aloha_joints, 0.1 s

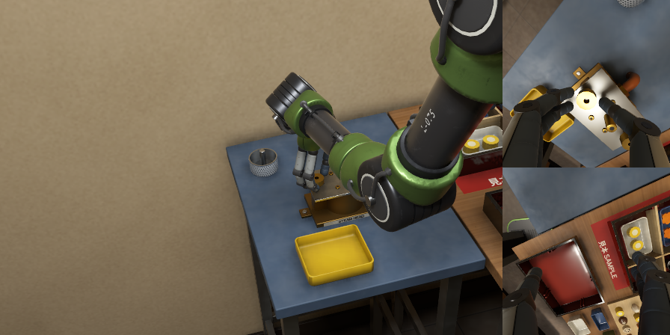R joints -27 50 30 19 -116 30, 587 72 195, 0 0 -100, 100 0 0, 126, tips 0 -75 146, 12 74 147, -12 74 147. L joints 30 17 71 34 -70 113, 559 432 98, -3 2 -100, 86 -50 -4, 35, tips 0 27 145, 12 -26 147, -12 -26 147. Torso joints 833. Base. Camera -458 370 965, 76 15 -63, 10 -99 -11
[0.519, 0.295, 1.237, 0.601, -1.222, 1.974, 0.28, 0.000, 0.027, 0.145, 0.012, -0.026, 0.147, -0.012, -0.026, 0.147, -0.469, 0.880, 0.521, 0.328, -2.021, 0.518, 1.00, 0.000, -0.075, 0.146, 0.012, 0.074, 0.147, -0.012, 0.074, 0.147, 0.833, 0.000, 0.000, 0.000]

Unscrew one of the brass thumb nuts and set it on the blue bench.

[0.536, 0.419, 1.055, 0.665, -1.557, 1.429, 0.28, 0.000, 0.027, 0.145, 0.012, -0.026, 0.147, -0.012, -0.026, 0.147, -0.469, 0.879, 0.523, 0.328, -2.022, 0.518, 1.00, 0.000, -0.075, 0.146, 0.012, 0.074, 0.147, -0.012, 0.074, 0.147, 0.833, 0.000, 0.000, 0.000]
